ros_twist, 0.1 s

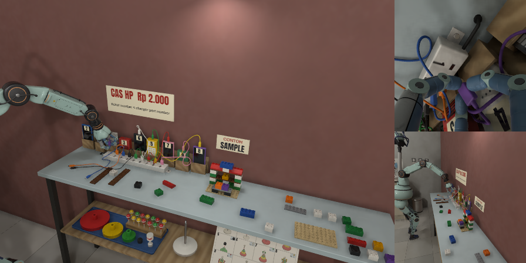R 538 -488 73, 33 -20 -92, 92 -17 36, 12, tips 0 -6 140, 15 9 131, -14 10 132. Base. Camera -873 -1182 829, 91 12 -39, 14 -99 4

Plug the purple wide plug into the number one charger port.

twist: {linear: {x: 0.000, y: 0.000, z: 0.000}, angular: {x: 0.00, y: 0.00, z: 0.00}}
gripper: {position: 0.000}
thumb: {thumb_x: 0.000, thumb_y: -0.029, thumb_z: -0.010}
index: {index_x: 0.000, index_y: 0.000, index_z: 0.000}
middle: {middle_x: 0.000, middle_y: 0.000, middle_z: 0.000}
cmd_vel: {linear: {x: 0.000, y: 0.000}, angular: {z: 0.00}}
